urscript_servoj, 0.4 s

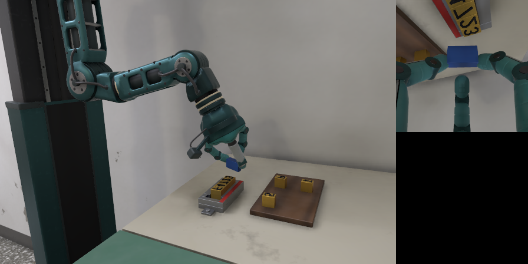R joints -18 -5 108 0 -74 -115, 376 190 916, -6 60 -80, -78 47 41, 27, tips 0 -26 152, 24 14 152, -10 6 146. Torso joints 811. Camera 745 -367 1129, -64 73 -22, 76 65 -4
servoj([-0.3202, -0.0879, 1.8920, 0.0058, -1.2954, -2.0043])
rq_move(208)
set_thumb([0.000, -0.026, 0.152])
set_index([0.024, 0.014, 0.152])
set_middle([-0.010, 0.006, 0.146])
set_torso([0.811])

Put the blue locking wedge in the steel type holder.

servoj([-0.0107, -0.1926, 1.9083, 0.3213, -1.0756, -2.7065])
rq_move(233)
set_thumb([0.000, -0.015, 0.148])
set_index([0.009, 0.005, 0.146])
set_middle([-0.009, 0.006, 0.146])
